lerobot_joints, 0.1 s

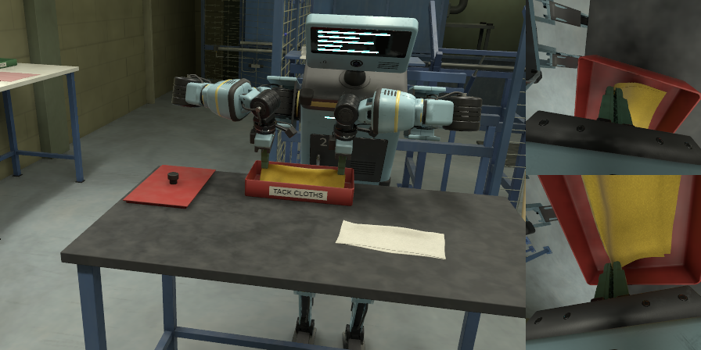R joints 140 62 -98 132 115 -96 -20, 334 -255 73, -25 -1 -97, 97 0 -25, 3. L joints 135 12 -92 110 -63 85 7, 336 -17 75, -26 -1 -97, 96 1 -26, 3. Torso joints 331. Base. Camera 1824 -28 578, -93 -14 -34, -17 99 4
{"right_j1.pos": 140.0, "right_j2.pos": 61.7, "right_j3.pos": -97.7, "right_j4.pos": 132.0, "right_j5.pos": 115.2, "right_j6.pos": -96.0, "right_j7.pos": -19.8, "right_grip.pos": 3, "left_j1.pos": 135.2, "left_j2.pos": 12.1, "left_j3.pos": -91.8, "left_j4.pos": 109.8, "left_j5.pos": -62.6, "left_j6.pos": 84.5, "left_j7.pos": 6.5, "left_grip.pos": 2, "t1.pos": 331.1, "forward.pos": 0.0, "left.pos": 0.0, "turn_left.pos": 0.0}

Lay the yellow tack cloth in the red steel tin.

{"right_j1.pos": 139.2, "right_j2.pos": 63.2, "right_j3.pos": -101.9, "right_j4.pos": 136.1, "right_j5.pos": 111.8, "right_j6.pos": -92.1, "right_j7.pos": -18.5, "right_grip.pos": 5, "left_j1.pos": 133.1, "left_j2.pos": 11.6, "left_j3.pos": -94.0, "left_j4.pos": 113.2, "left_j5.pos": -65.6, "left_j6.pos": 81.1, "left_j7.pos": 9.4, "left_grip.pos": 0, "t1.pos": 330.5, "forward.pos": 0.2, "left.pos": -0.1, "turn_left.pos": 0.0}
